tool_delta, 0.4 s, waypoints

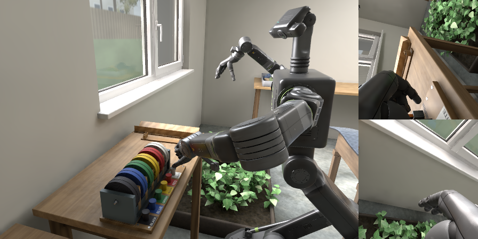R 280 230 1438, 0 100 0, -75 0 66, 96, tips 15 -12 123, 21 106 124, 4 106 125, -13 107 122, -28 104 102. L 2 480 842, -53 80 29, -37 10 -92, 17, tips 7 -26 123, 15 -72 126, 6 -43 74, -10 -41 66, -22 -39 60. Base. Camera 534, 0 33 94, 100 -1 0

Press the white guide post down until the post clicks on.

R502501499 L473506454501505498550t524539498i500475499m500500500r500500499l500500500 B500500500
